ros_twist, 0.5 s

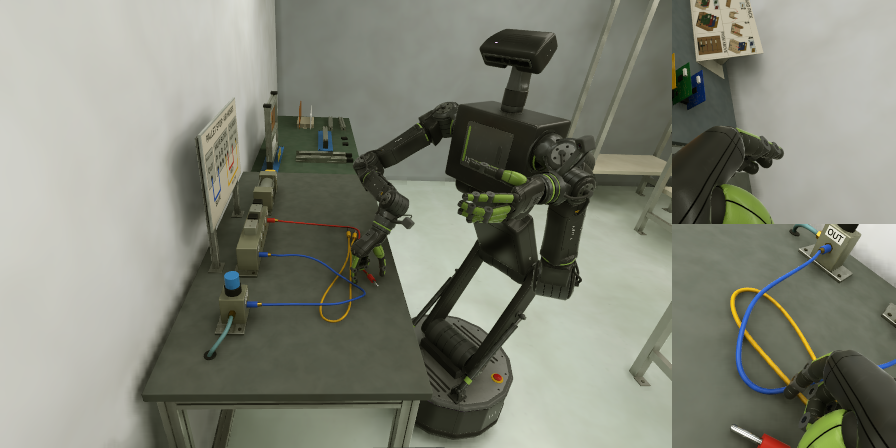R 508 13 861, -1 23 -97, 99 -16 -5, 48, tips 15 3 124, 15 89 125, 6 43 74, -10 40 66, -22 39 59. L 499 279 1260, 64 -76 13, -76 -60 25, 96, tips 15 12 123, 21 -106 124, 4 -106 125, -13 -107 122, -28 -104 102. Base. Camera 1083 716 1540, -47 -73 -49, -85 52 4

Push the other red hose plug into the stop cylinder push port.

right_twist: {linear: {x: -0.017, y: -0.008, z: -0.002}, angular: {x: -0.01, y: -0.07, z: 0.02}}
right_gripper: {position: 0.018}
right_thumb: {thumb_x: 0.003, thumb_y: 0.042, thumb_z: -0.034}
right_index: {index_x: 0.004, index_y: -0.043, index_z: -0.029}
right_middle: {middle_x: 0.000, middle_y: 0.000, middle_z: 0.000}
right_ring: {ring_x: 0.000, ring_y: 0.000, ring_z: 0.000}
right_little: {little_x: 0.000, little_y: 0.000, little_z: 0.000}
left_twist: {linear: {x: 0.000, y: 0.000, z: 0.000}, angular: {x: 0.00, y: 0.00, z: 0.00}}
left_gripper: {position: 0.096}
left_thumb: {thumb_x: 0.000, thumb_y: 0.000, thumb_z: 0.000}
left_index: {index_x: 0.000, index_y: 0.000, index_z: 0.000}
left_middle: {middle_x: 0.000, middle_y: 0.000, middle_z: 0.000}
left_ring: {ring_x: 0.000, ring_y: 0.000, ring_z: 0.000}
left_little: {little_x: 0.000, little_y: 0.000, little_z: 0.000}
cmd_vel: {linear: {x: 0.000, y: 0.000}, angular: {z: 0.000}}
